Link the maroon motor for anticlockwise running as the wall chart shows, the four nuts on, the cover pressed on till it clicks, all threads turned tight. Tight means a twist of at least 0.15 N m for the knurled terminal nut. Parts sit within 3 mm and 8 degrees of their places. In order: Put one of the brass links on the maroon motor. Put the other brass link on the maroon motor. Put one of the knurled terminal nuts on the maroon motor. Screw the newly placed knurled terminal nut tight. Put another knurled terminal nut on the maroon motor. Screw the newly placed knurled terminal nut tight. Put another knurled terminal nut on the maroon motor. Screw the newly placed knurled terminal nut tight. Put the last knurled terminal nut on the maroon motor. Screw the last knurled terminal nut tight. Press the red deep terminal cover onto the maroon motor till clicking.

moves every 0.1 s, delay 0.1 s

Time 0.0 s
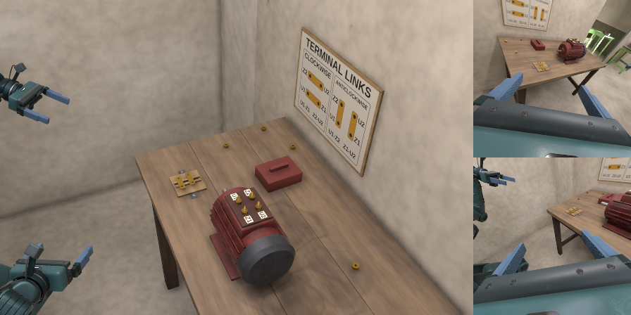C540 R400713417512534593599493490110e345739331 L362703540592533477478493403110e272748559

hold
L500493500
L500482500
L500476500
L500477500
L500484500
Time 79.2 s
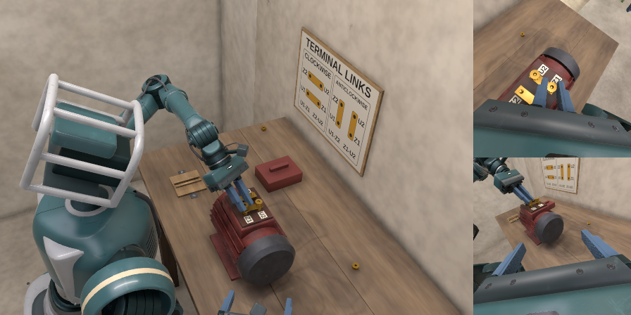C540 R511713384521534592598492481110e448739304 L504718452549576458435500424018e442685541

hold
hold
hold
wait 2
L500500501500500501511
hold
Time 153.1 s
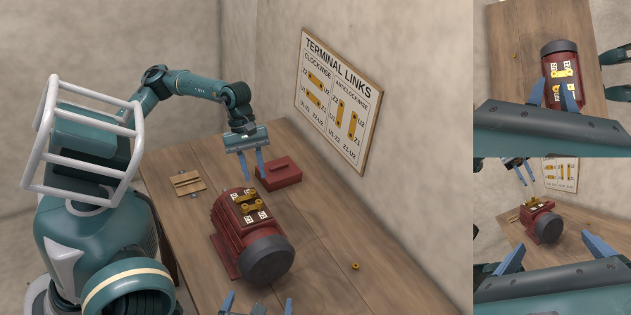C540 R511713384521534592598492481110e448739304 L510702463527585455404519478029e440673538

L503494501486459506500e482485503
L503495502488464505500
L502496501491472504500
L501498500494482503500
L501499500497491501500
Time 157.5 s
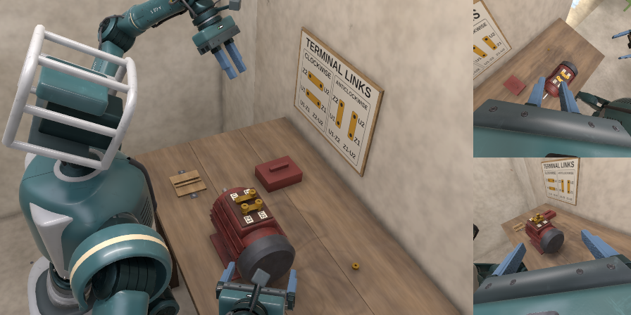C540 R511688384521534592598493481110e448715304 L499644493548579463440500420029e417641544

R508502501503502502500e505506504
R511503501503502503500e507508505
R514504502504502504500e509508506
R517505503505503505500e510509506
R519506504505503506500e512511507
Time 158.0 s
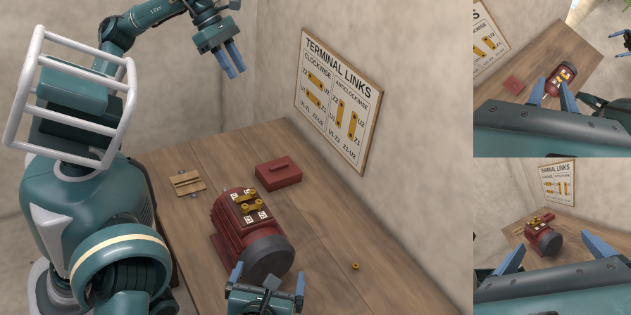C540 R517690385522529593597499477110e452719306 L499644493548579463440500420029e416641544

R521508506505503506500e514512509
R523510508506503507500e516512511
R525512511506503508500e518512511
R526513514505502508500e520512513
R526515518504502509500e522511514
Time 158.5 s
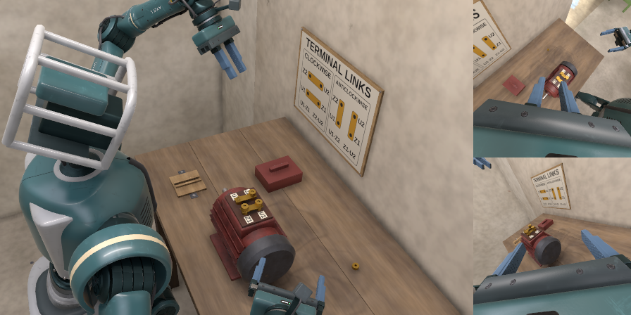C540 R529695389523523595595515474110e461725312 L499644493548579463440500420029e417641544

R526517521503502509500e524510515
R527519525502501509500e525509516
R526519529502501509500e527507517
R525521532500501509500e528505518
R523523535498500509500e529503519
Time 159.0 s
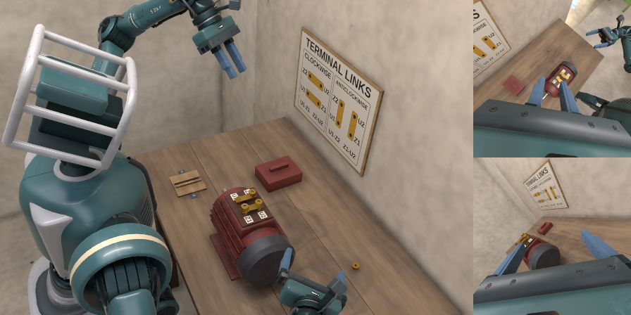C540 R543704403521522595591532473110e475729321 L499644493548579463440500420029e417641544

R522523538497500508500
R519524539495500507500
R517524539494500506500e530496519
R516524539492500505500e530493519
R515525537491500504500e530490519
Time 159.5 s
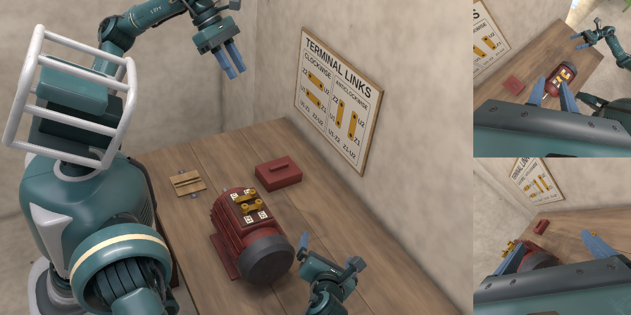C540 R553716423516532593586542471110e491728331 L499644493548579463440500420029e417641544

R514524535490500502500e528487518
R514524531489500501500e527485517
R515523527488501500500e526483516
R515523522488502498500e524483515
R515521518488502497500e521482514
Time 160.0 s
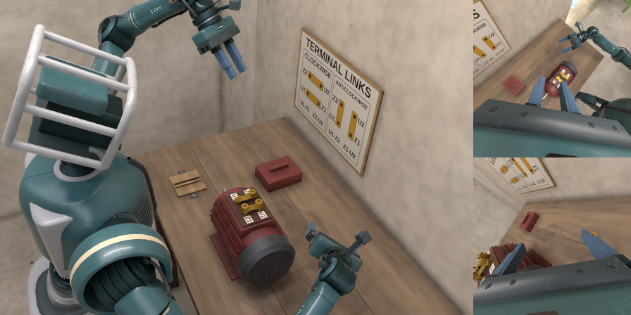C540 R561729440515550585585538463110e505720340 L499644493548579463440500420029e417641544

R516519513487502496500e520481513
R518517509488502495500e518481512
R519515505488503495500e516481511
R519512502489503494500e514481510
R518510499490503494500e512482508
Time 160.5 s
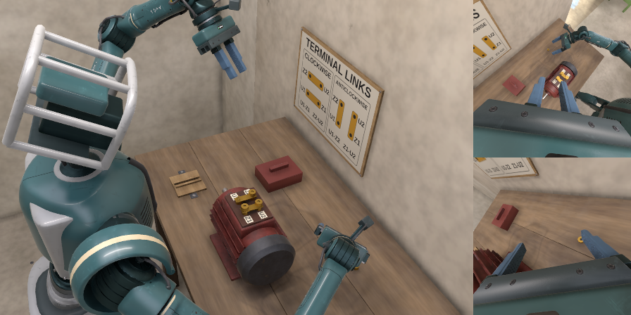C540 R570738446523566571585522453110e514710347 L499644493548579463440500420029e417641544

R518508497491503494500e510484507
R517506496492503495500e509485506
R516504496493502495500e507487505
R513502495494502495500e506489504
R511501495495502496500e504491503
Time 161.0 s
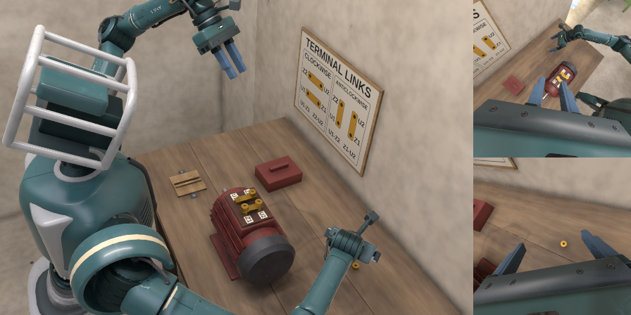C540 R579742445533573560584506447110e518703350 L499644493548579463440500420029e417641544

R508501496497502497500e503494502
R505500498498501499500
R503500499
hold
hold
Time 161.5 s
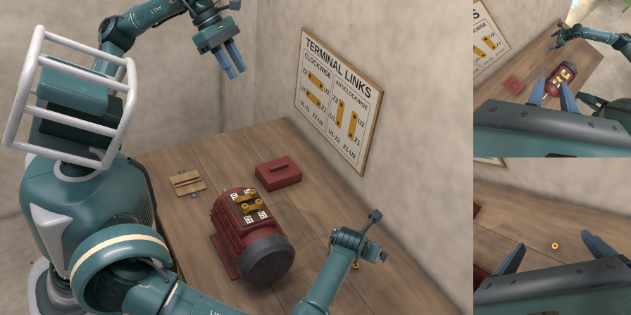C540 R582742443537575556583500445110e519701351 L499644493548579463440500420029e417641544

R499502500500500500460
R499511500500500499460
R499522500500500499460
R499531500500500500464
R500534500
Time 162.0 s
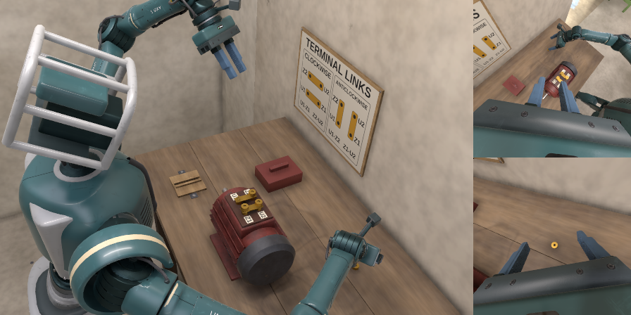C540 R582750443537574556583500445080e518704351 L499644493548579463440500420029e417641544

R500530500
R500522500
R500511500
hold
hold
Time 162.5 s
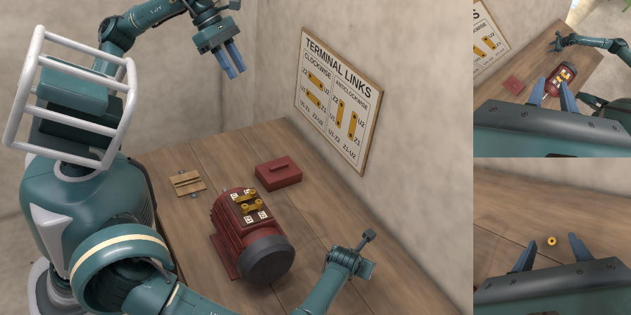C540 R582760443537574556583500444062e517708353 L499644493548579463440500420029e417641544

hold
R502504505500499499475
R504508509
R503511509 L500500500
R502510504
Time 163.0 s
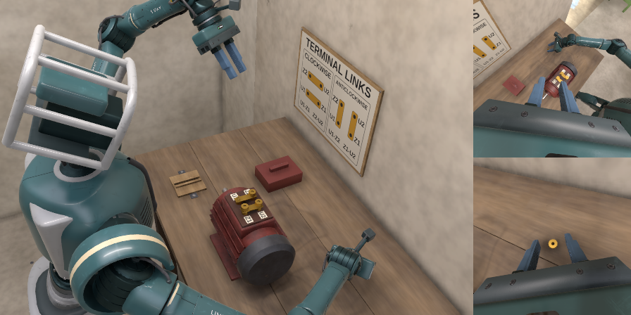C540 R583763446537574556584499445037e517710357 L499644493548579463440500420029e417641544

R500510501
R500510500
R500507500
hold
hold
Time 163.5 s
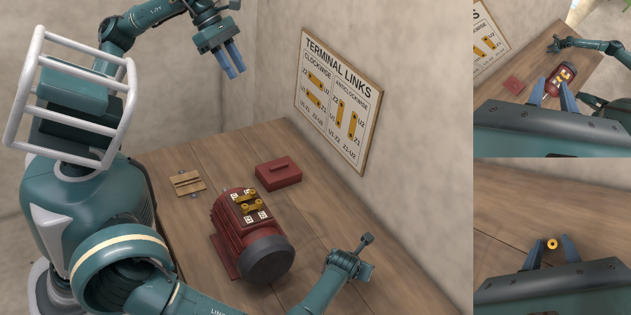C540 R583766446537574556584499445037e517711358 L499644493548579463440500420029e417641544

R500500500500500500463
hold
hold
hold
hold
hold
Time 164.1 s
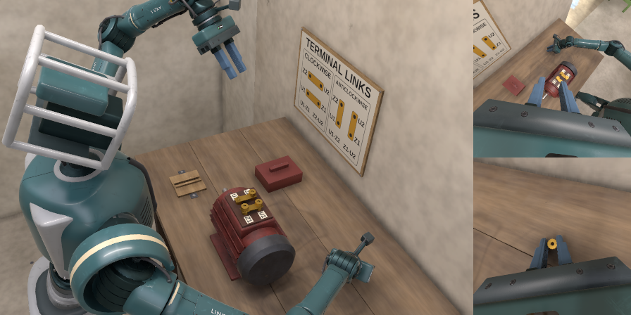C540 R583766446537574556584499445018e517711358 L499644493548579463440500420029e417641544

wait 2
R500487500499501501500
R498472501499500501500
R490457503500497501500
R481451505500493501500
R475446507500490500500
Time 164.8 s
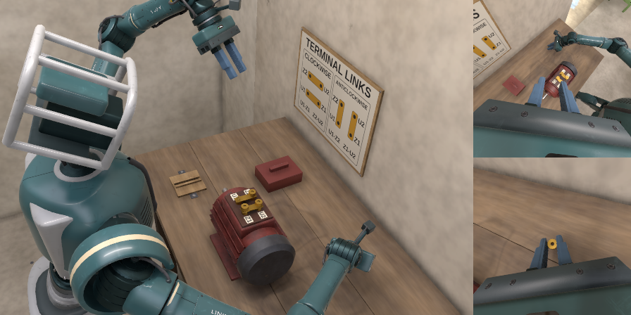C540 R578748448533575557587500450018e518705354 L499644493548579463440500420029e417641544

R471445508500488500500
R470444508500488501500
R470444507500488501500e505476493
R470444508500488501500
R469445508500488500500
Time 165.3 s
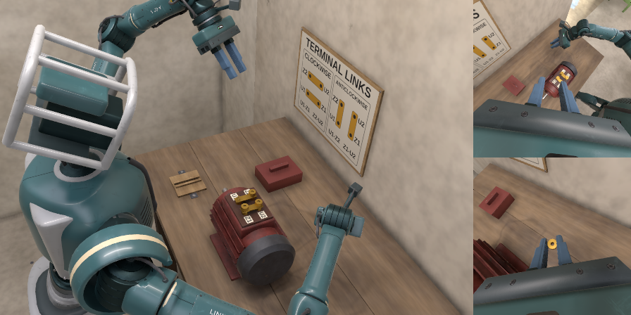C540 R562719451520575563595500470018e521694349 L499644493548579463440500420029e417641544

R466446509500488500500
R461450509500487501500
R453459511500486501500
R446470513500486501500
R440483514500487501500
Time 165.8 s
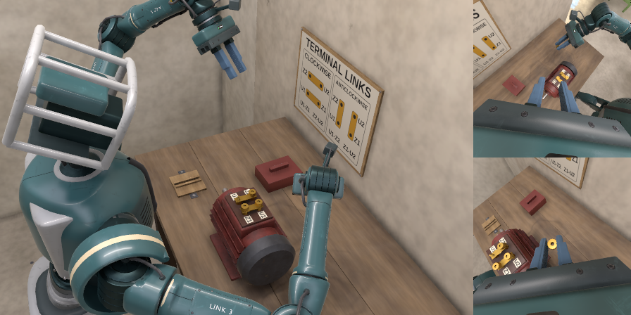C540 R541698456506575566600500491018e523685351 L499644493548579463440500420029e417641544

R437494514501488501500
R437505513501487500500
R439514512500487500500
R446524511500488501500e501509508
R456530509500489501500e500513506
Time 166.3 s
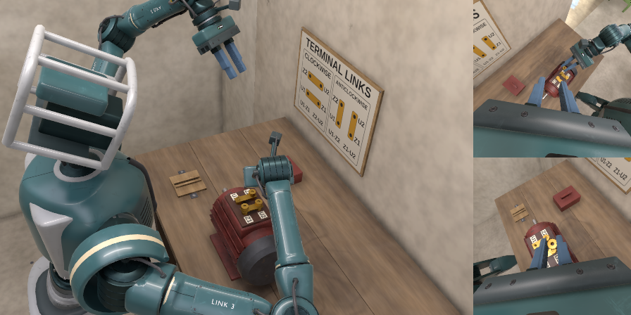C540 R508704463490575565599500515018e524688356 L499644493548579463440500420029e417641544

R469527505500491501500
R479520503500494501500
R490511502500497500500
R497504501
hold
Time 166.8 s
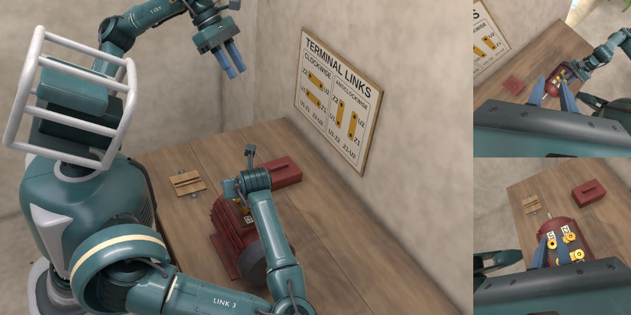C540 R500711464485575564597500522018e523692358 L499644493548579463440500420029e417641544

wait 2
R500500500
R500502501
R499504502
R499505502
R499505502
R500505501
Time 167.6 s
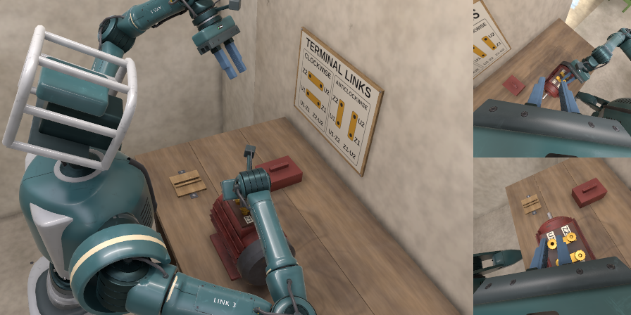C540 R500713465485575564597500522018e523693358 L499644493548579463440500420029e417641544

R500505501
R500505501
R500505501
R500507500
R500505500
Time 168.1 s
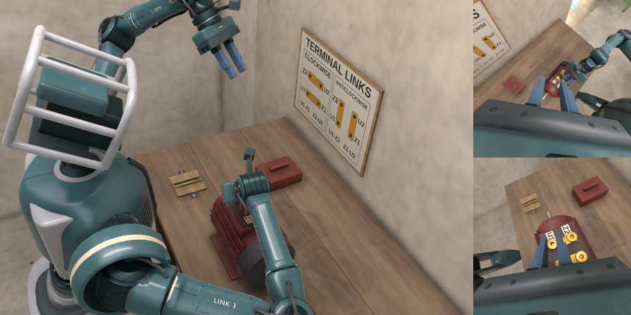C540 R500716465485575564597500522018e523695358 L499644493548579463440500420029e417641544

R500505499
R500506499
R500508499
R500500500
R500500500499500500500
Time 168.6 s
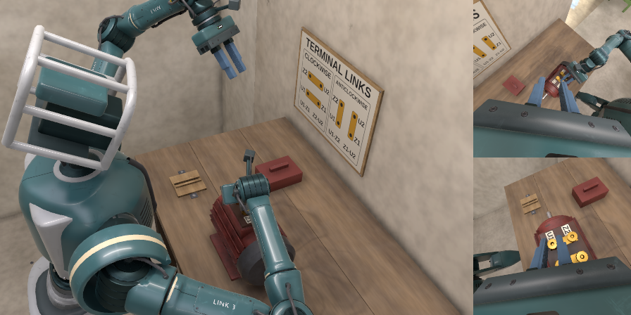C540 R500716465485574565597500522018e523695358 L499644493549579463440500420029e417641544

hold
hold
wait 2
R500500499500500500511
hold
hold
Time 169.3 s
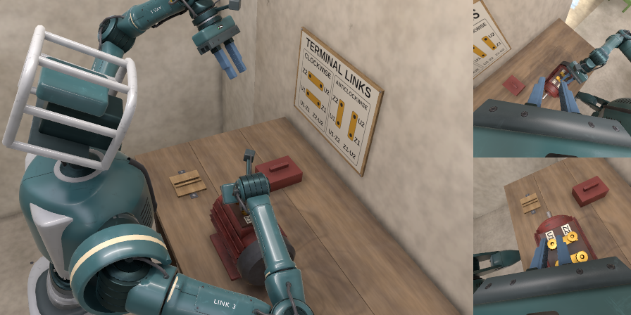C540 R500716465485575565597500522024e523695358 L499644493548579463440500420029e417641544

hold
R500500500495497499500
R501501500485491496500
R500501500479482492500
R500502499477472489500
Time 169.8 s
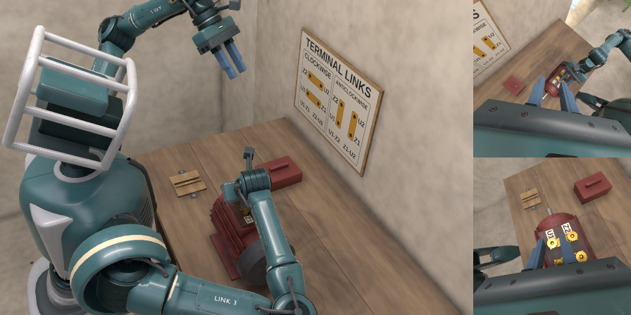C540 R500716465483583553595500531029e525689367 L499644493548579463440500420029e417641544

R500502498478463486500
R501501497480456484500
R501501497482451481500
R502501498486449478500
R502501499492449481500
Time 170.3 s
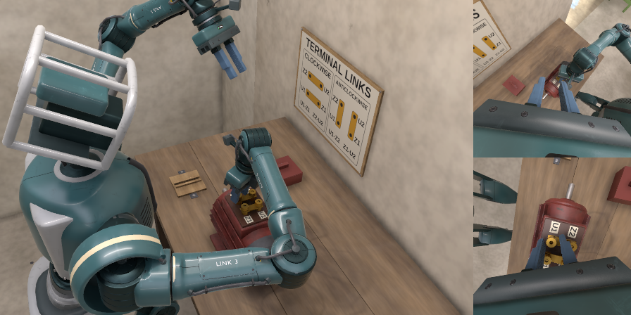C540 R500717464488599507547500588029e524677390 L499644493548579463440500420029e417641544

R502500499497449490500
R501500500499448497500
R501500500500448499500
R500500500500448500500
R500500500500449500500
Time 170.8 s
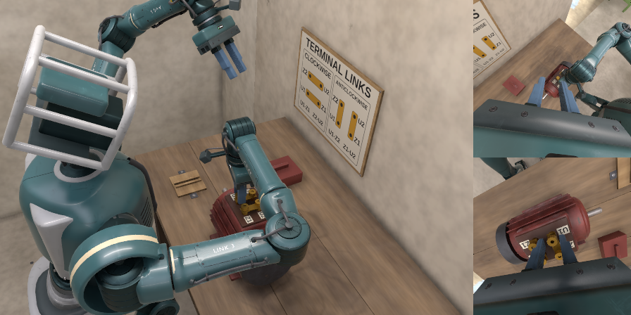C540 R501717463500600500457500590029e523675393 L499644493548579463440500420029e417641544

R500500500499449500500
R500500500499448499500
R499500500500448500500
R499500500500448500500
R500500500500460500484
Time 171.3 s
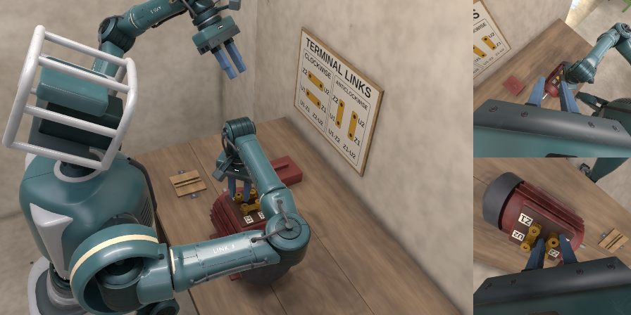C540 R500717463499600500402499519029e523676393 L499644493548579463440500420029e417641544

R500500500500480499500
hold
hold
hold
R503500500500501500500
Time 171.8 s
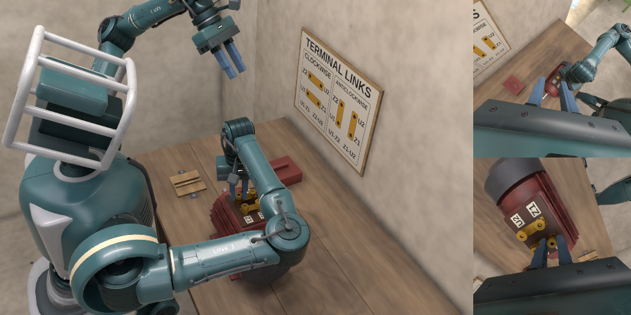C540 R500717463500600500400500491018e523676393 L499644493549579463440500420029e417641544

R503500500500514500492
R503500500500538500500
R503500500500556500500
R503500500500562500500
R503500500500563500500
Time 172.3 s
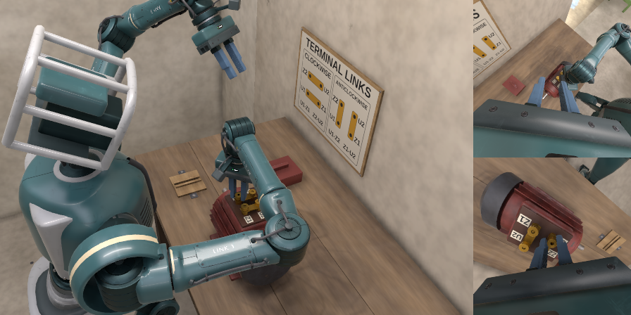C540 R500717464499600500416499554018e523675393 L499644493549579463440500420029e417641544

R503500500500563500500
R503500499500563500500
R503500499501563500504
R503500500500564500500
R503500500500564500500
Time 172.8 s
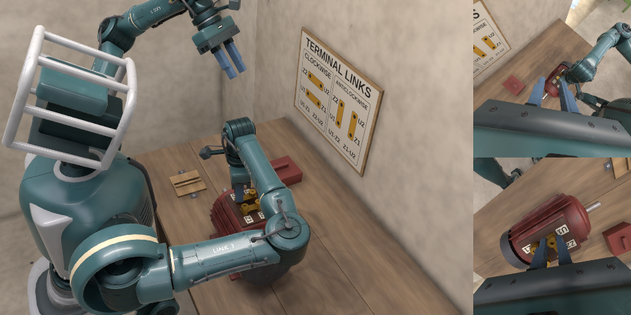C540 R500717463499600500512501599018e523675393 L499644493549579463440500420029e417641544

R503500500500563499500
R503500500500563499500
R503500500501563499500
R503500500501563500500
R503500500501564500500
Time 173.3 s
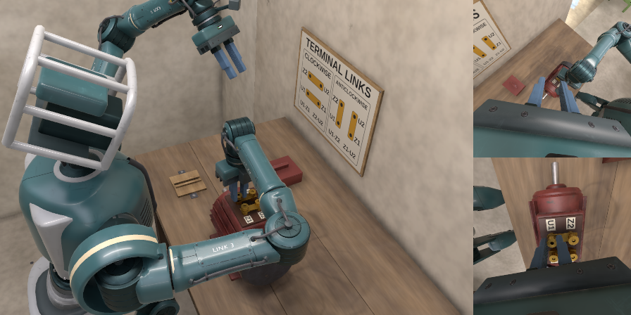C540 R500717463499600500594501534018e523674393 L499644493549579463440500420029e417641544

R503500500500564500500
R503500500500563500500
R503500500500563499500
R503500500500564499500
R503500500501564500500
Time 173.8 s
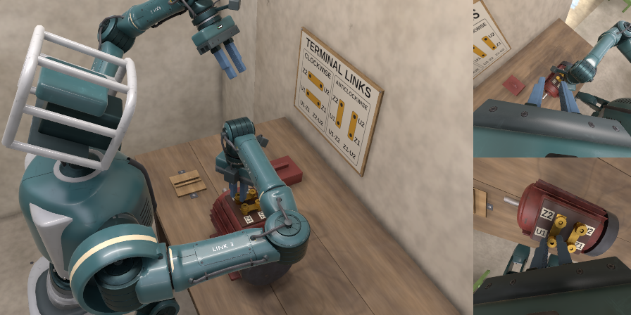C540 R500717463499600499571500430018e523673393 L499644493549579463440500420029e417641544

R504500500501563500500e500492498
R504500500500563500500e500492498
R504500500500564500500
R504500499500564499500
R504500499500563499500
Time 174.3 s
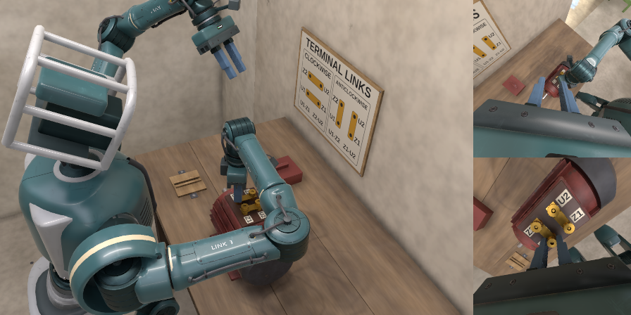C540 R500717464499600500468500405018e523670392 L499644493549579463440500420029e417641544

R504500499500563500500
R504500499500550500511
R504500499500527499500
hold
hold
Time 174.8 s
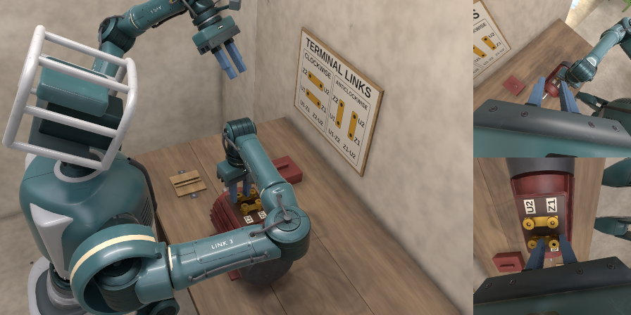C540 R501717463500600500416500446029e523669392 L500644493548579463440500420029e417641544

R499500500500487500500
R499500500500463500500
R500500500499446500500
R500500500499440500500
R500500501500438499500
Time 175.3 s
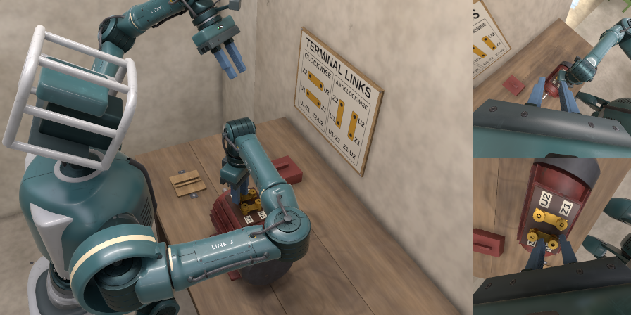C540 R500717463499600500478499402029e523670392 L499644493548579463440500420029e417641544

R500500500500438499500
R500500500500438499500
R500500500499439500500
R500500500499439500500
R500500500500438500500
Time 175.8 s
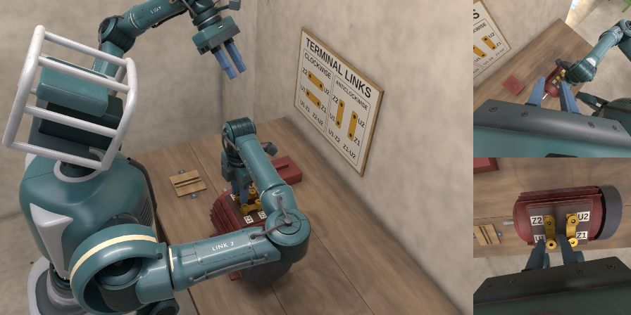C540 R500717463499600499571500429029e523672392 L499644493548579463440500420029e417641544

R500500500500438499500
R500500500500438499500
R500500500499438499500
R500500500499439500500
R500500500499439500500
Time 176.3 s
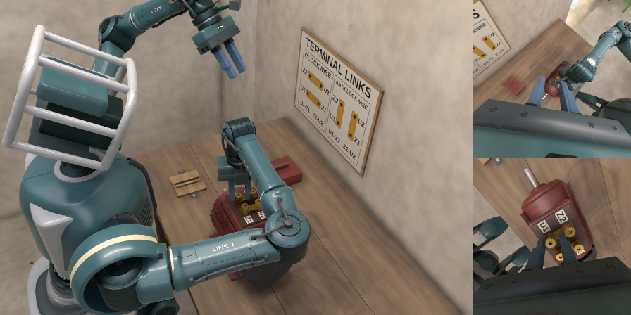C540 R500717463500600499595500532029e523673393 L499644493548579463440500420029e417641544

R500500500500438500500
R500500500500438500500
R500500500500439500500
R500500500500439499500
R500500500500438499500
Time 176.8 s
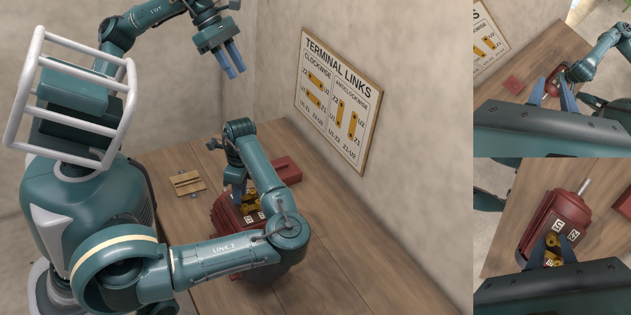C540 R500717463500600500513500599029e523674392 L499644493548579463440500420029e417641544

R500500500499438499500
R500500500499438500500
R500500500499438500500
R500501500499439499500
R500500500500439499500
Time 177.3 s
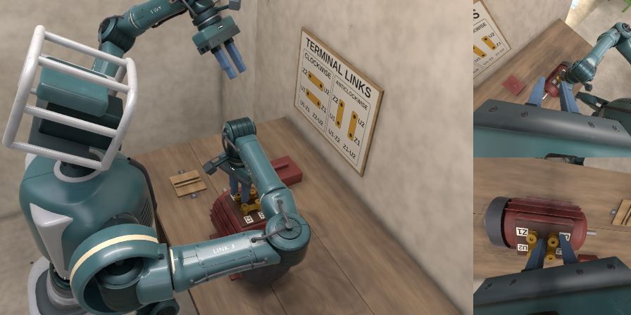C540 R500717463500600500416500555029e523675393 L499644493548579463440500420029e417641544

R500500500499438500500
R500500500499451500500
R500500500500475500500
R500500500
hold
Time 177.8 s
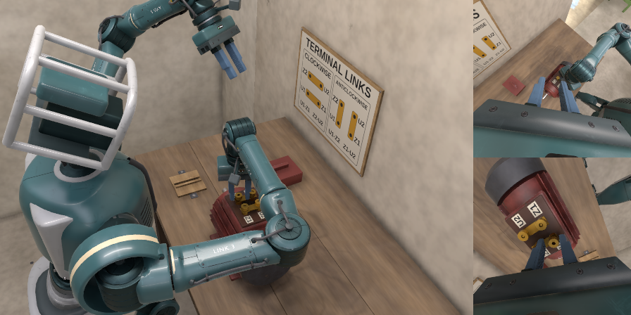C540 R500717463499600500400499491029e523676393 L499644493548579463440500420029e417641544

hold
R500500500500500500484
hold
hold
hold
R503500500500514499500
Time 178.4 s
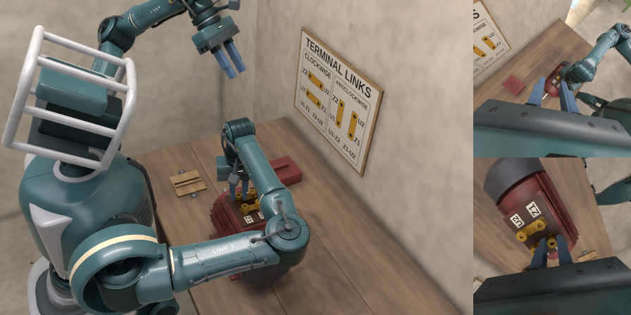C540 R500717463499600500400499491019e523676393 L499644493549579463440500420029e417641544

R503500500500538499492
R503500501500556500500
R503500501501562500500
R503500501501563500504
R503500501501563500500
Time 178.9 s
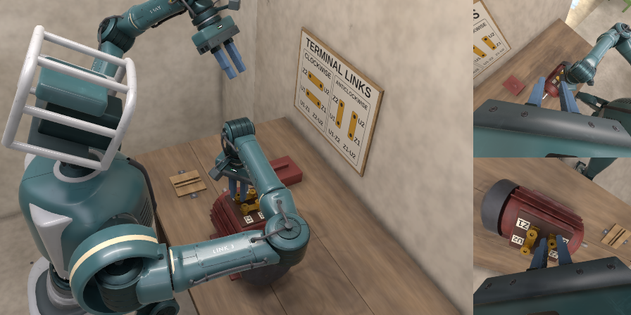C540 R500717463499600500423500564018e523675393 L499644493549579463440500420029e417641544

R504500500500563500500
R504500500500563500500
R504500500501563499500
R504500500501563499500
R504500500500563500500
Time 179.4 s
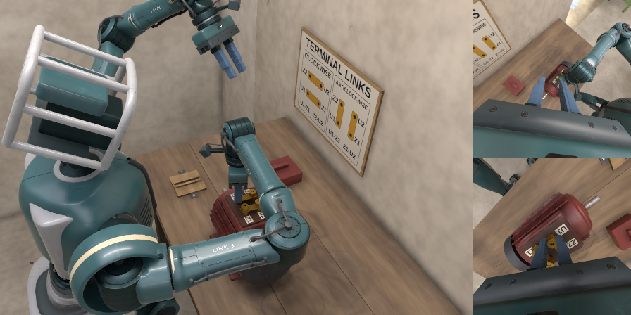C540 R499717464499600500523500597018e523675393 L499644493549579463440500420029e417641544

R504500499500563500500
R504500499500563499500
R504500499500563499500
R504500499500563499500
R503500499500563499500
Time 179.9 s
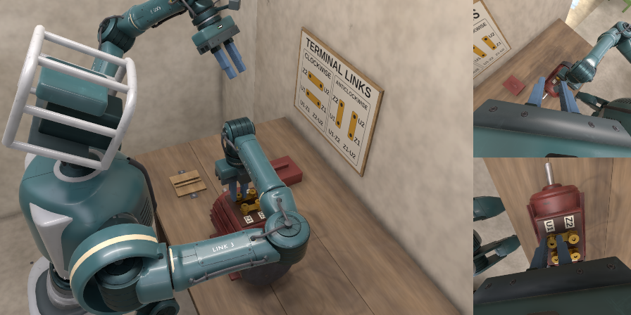C540 R500717464499600500598501522018e523674393 L499644493549579463440500420029e417641544

R503500499500563500500
R503500499500563500500
R503500499500562500500
R503500499500562500500
R502500499500563500500
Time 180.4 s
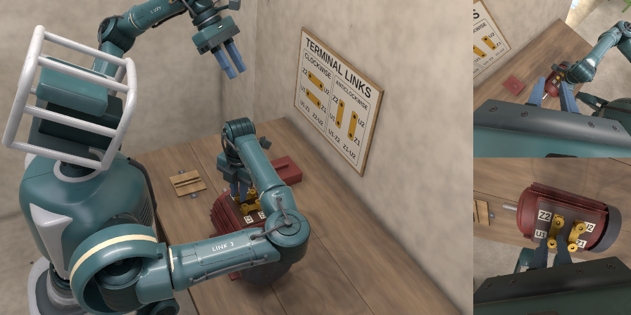C540 R500717464499600500554500416018e523673393 L499644493549579463440500420029e417641544

R502500499500563500500
R502500499501563500500
R502500499501563500500
R502500499501563500500e500493498
R502500500500563500500
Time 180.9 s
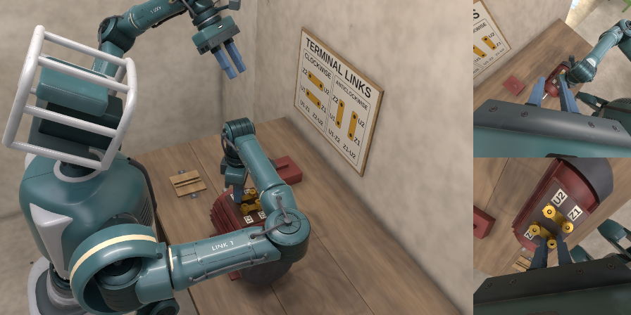C540 R500717463500600500458500409018e523671392 L499644493548579463440500420029e417641544

R502500500500550500511
R503500500500526500500
hold
hold
R499500500500487500500
